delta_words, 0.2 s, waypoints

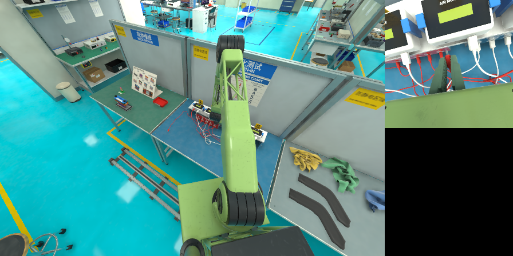R 250 940 800, 26 87 42, 84 0 -54, 10. Base. Head -10 52. Camera 1088, 0 79 62, 100 0 0

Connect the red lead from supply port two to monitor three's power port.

R right 5 down 1 away 4 cw 1 close 10 B500500500
